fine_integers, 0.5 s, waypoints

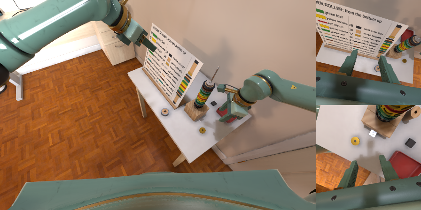R 388 -309 842, 4 12 -99, 95 -32 0, 48. L 579 12 1069, 35 -55 -76, -84 -54 0, 48. Base. Camera 147 -3 1329, 53 -2 -85, -5 -100 0
38765,-30891,84162,-24862,-17917,-1517,4827,57948,1219,106859,23406,-12899,8662,4846,0,0,0

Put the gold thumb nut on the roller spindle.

36170,-25343,74870,-22340,-22162,-42,4827,57955,1226,106872,23403,-12897,8663,4846,4,-1,0
